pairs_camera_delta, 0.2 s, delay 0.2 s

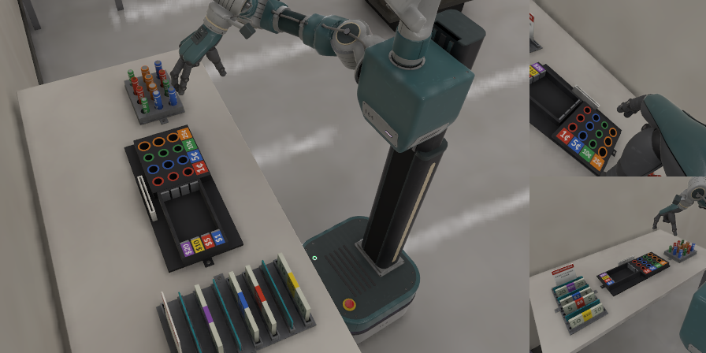R -155 -236 1292, -1 61 79, -86 40 -32, 96, tips 15 -12 123, 23 106 124, 6 106 125, -10 39 67, -21 39 60. Base. Camera 1179, 1 -61 -79

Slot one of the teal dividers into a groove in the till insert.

position x=+0 y=-2 z=+1 rotation rx=-0.1 ry=+0.0 rz=+0.1 thumb thumb_x=+0 thumb_y=+0 thumb_z=+0 index index_x=-1 index_y=+0 index_z=+0 middle middle_x=-1 middle_y=+0 middle_z=+0 ring ring_x=+0 ring_y=+1 ring_z=-1 little little_x=+0 little_y=+0 little_z=+0 | base forward=+34 left=+46 turn_left=+0.0
